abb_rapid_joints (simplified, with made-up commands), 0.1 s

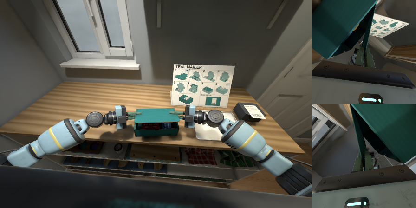R joints 48 38 -53 95 118 -37 49, 487 -47 129, 23 95 -20, -49 -6 -87, 8. L joints 38 53 -48 109 109 -24 62, 467 132 131, 44 -86 -24, 49 1 87, 6. Torso joints 514. Base. Head 5 43. Camera 99 7 564, 73 6 -68, 9 -100 0
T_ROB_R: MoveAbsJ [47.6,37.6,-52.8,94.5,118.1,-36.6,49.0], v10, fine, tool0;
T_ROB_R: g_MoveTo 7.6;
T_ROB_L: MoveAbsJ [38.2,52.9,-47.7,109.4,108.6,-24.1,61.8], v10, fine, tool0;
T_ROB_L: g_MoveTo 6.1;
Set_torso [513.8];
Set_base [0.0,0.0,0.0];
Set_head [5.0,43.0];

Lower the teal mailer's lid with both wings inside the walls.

T_ROB_R: MoveAbsJ [47.6,37.4,-53.2,94.4,117.7,-35.8,49.6], v30, fine, tool0;
T_ROB_R: g_MoveTo 5.3;
T_ROB_L: MoveAbsJ [38.0,52.4,-47.3,109.0,109.4,-24.7,60.9], v20, fine, tool0;
T_ROB_L: g_MoveTo 5.5;
